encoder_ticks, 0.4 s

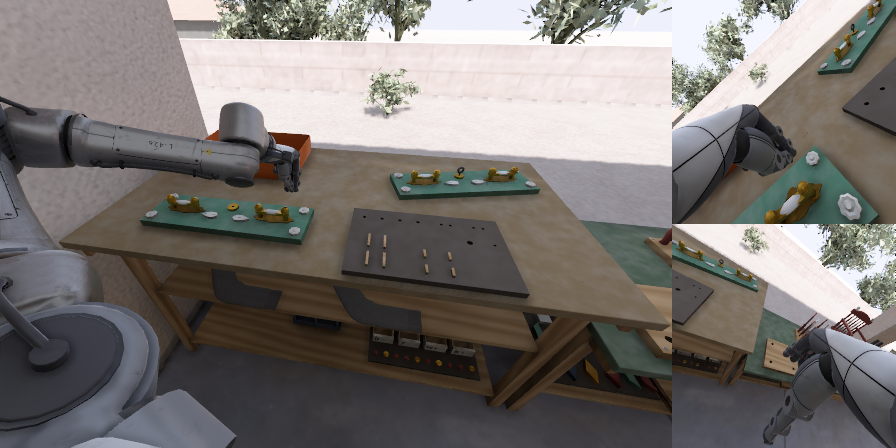R joints 15 137 -14 127 110 -36 35, 501 -451 254, 0 0 -100, 100 0 0, 104, tips 9 -10 133, 25 112 135, 7 113 135, -11 113 131. L joints 74 99 -83 127 52 -53 72, 598 446 116, 9 5 -99, -98 -16 -10, 0, tips 19 -52 132, 27 -58 136, 6 -49 132, -11 -47 60. Torso joints 571. Base. Head 29 39. Camera 128 43 481, 68 38 -63, 49 -87 0
2223,3601,1892,3491,3298,1636,2449,104,9,-10,133,25,112,135,7,113,135,-11,113,131,2890,3177,1102,3492,2640,1447,2871,0,19,-52,132,27,-58,136,6,-49,132,-11,-47,60,571,0,0,2048,2383,2488

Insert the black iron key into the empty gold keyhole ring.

2224,3601,1891,3491,3299,1636,2448,104,9,-10,133,25,112,135,7,113,135,-11,113,131,2906,3089,1125,3506,2622,1359,2932,0,19,-60,129,24,-48,133,6,-48,132,-11,-47,60,571,0,0,2048,2381,2488
